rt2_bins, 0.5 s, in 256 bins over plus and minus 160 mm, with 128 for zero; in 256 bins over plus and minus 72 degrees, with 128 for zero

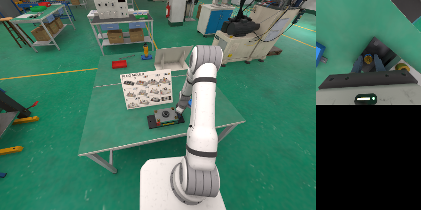R 530 -83 832, 1 0 -100, -75 66 -1, 34. Base. Camera 1 143 1601, 64 -5 -76, -8 -100 0

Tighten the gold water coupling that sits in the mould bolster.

0 128 128 129 128 129 234 177 128 128 128
